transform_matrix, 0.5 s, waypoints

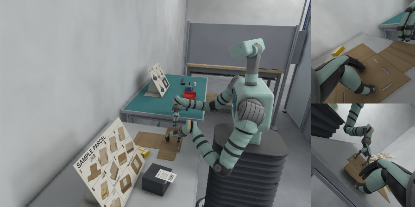R 437 -157 35, 0 39 -92, 0 92 39, 19, tips 12 24 104, 18 56 106, 4 56 105. L 422 20 16, 5 -35 -94, -100 0 -6, 50, tips 13 -8 104, 17 -71 105, 4 -70 105. Base. Camera 263 1248 787, 21 -90 -38, -97 -23 2
right matrix: -1.000 -0.001 -0.001 0.437 -0.002 0.920 0.391 -0.157 0.000 0.391 -0.920 0.035; gripper: 0.019; thumb: 0.012 0.024 0.104; index: 0.018 0.056 0.106; middle: 0.004 0.056 0.105
left matrix: -0.018 -0.998 0.054 0.422 -0.937 -0.002 -0.348 0.020 0.348 -0.056 -0.936 0.016; gripper: 0.050; thumb: 0.013 -0.008 0.104; index: 0.017 -0.071 0.105; middle: 0.004 -0.070 0.105
base: 0.000 0.000 0.000

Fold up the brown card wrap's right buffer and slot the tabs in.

right matrix: -1.000 -0.001 -0.004 0.438 -0.002 0.927 0.376 -0.138 0.003 0.376 -0.927 0.017; gripper: 0.020; thumb: 0.012 0.023 0.104
left matrix: -0.017 -0.998 0.055 0.421 -0.939 -0.003 -0.345 0.020 0.344 -0.057 -0.937 0.006; gripper: 0.053; thumb: 0.009 -0.005 0.104; index: 0.017 -0.070 0.105; middle: 0.003 -0.072 0.106
